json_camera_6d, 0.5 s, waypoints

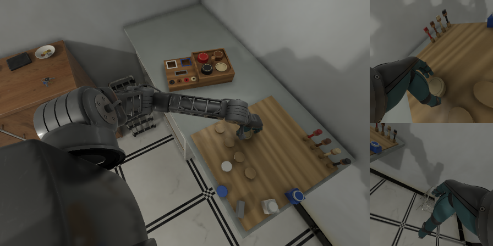R 342 646 322, 0 44 90, 95 -28 14, 96, tips 15 -12 123, 21 106 124, 4 106 125, -13 107 122. L 283 40 753, -1 44 90, -97 20 -10, 65, tips 15 -7 124, 24 -87 125, 6 -87 125, -10 -40 66. Base. Head 72 64. Camera 1501, 0 -44 -90
{"right": {"position": [0.342, 0.646, 0.322], "rotation": [-0.311, -0.854, 0.416, 0.950, -0.280, 0.136], "gripper": 0.096, "thumb": [0.015, -0.012, 0.123], "index": [0.021, 0.106, 0.124], "middle": [0.004, 0.106, 0.125], "ring": [-0.013, 0.107, 0.122]}, "left": {"position": [0.283, 0.040, 0.753], "rotation": [0.227, 0.877, -0.423, -0.974, 0.202, -0.103], "gripper": 0.065, "thumb": [0.015, -0.007, 0.124], "index": [0.024, -0.087, 0.125], "middle": [0.006, -0.087, 0.125], "ring": [-0.010, -0.040, 0.066]}, "base": [0.000, 0.000, 0.000], "head": [1.255, 1.117]}

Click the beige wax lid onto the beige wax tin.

{"right": {"position": [0.342, 0.646, 0.322], "rotation": [-0.311, -0.854, 0.417, 0.950, -0.280, 0.136], "gripper": 0.096, "thumb": [0.015, -0.012, 0.123], "index": [0.021, 0.106, 0.124], "middle": [0.004, 0.106, 0.125], "ring": [-0.013, 0.107, 0.122]}, "left": {"position": [0.283, 0.040, 0.751], "rotation": [0.226, 0.877, -0.424, -0.974, 0.201, -0.104], "gripper": 0.041, "thumb": [0.015, -0.019, 0.124], "index": [0.024, -0.074, 0.125], "middle": [0.006, -0.074, 0.125], "ring": [-0.010, -0.040, 0.066]}, "base": [0.000, 0.000, 0.000], "head": [1.253, 1.117]}
